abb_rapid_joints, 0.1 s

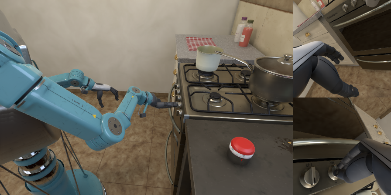R joints 39 19 -54 76 -28 -60 -47, 628 -246 835, 70 -72 0, 50 49 -71, 3, tips 16 37 124, 16 56 125, 4 55 123. L joints 6 14 -37 113 -10 -63 42, 419 61 783, 12 -17 -98, -99 8 -14, 77, tips 15 -1 125, 21 -93 126, 4 -93 125. Torso joints 315. Camera 116 -673 1338, 51 65 -57, 78 -63 -2
T_ROB_R: MoveAbsJ [38.5,19.4,-53.7,76.1,-27.9,-59.7,-46.7], vmax, fine, tool0;
T_ROB_R: g_MoveTo 2.9;
T_ROB_R: Set_thumb [15.7,37.3,123.9];
T_ROB_R: Set_index [16.2,55.6,124.8];
T_ROB_R: Set_middle [4.3,54.7,123.2];
T_ROB_L: MoveAbsJ [6.1,13.7,-37.5,113.3,-9.9,-63.1,41.6], vmax, fine, tool0;
T_ROB_L: g_MoveTo 77.3;
T_ROB_L: Set_thumb [15.2,-0.9,124.7];
T_ROB_L: Set_index [21.1,-93.1,125.7];
T_ROB_L: Set_middle [4.2,-93.3,125.3];
Set_torso [315.0];

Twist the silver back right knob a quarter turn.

T_ROB_R: MoveAbsJ [45.4,14.8,-57.2,69.2,-16.9,-72.1,-68.1], vmax, fine, tool0;
T_ROB_R: g_MoveTo 0.0;
T_ROB_R: Set_thumb [17.7,61.3,113.9];
T_ROB_R: Set_index [19.2,37.4,117.1];
T_ROB_R: Set_middle [4.5,51.2,121.4];
T_ROB_L: MoveAbsJ [6.1,13.7,-37.5,113.3,-9.9,-63.0,41.6], vmax, fine, tool0;
T_ROB_L: Set_thumb [15.4,-1.2,124.4];
T_ROB_L: Set_index [21.1,-93.2,125.6];
T_ROB_L: Set_middle [4.1,-93.8,125.3];
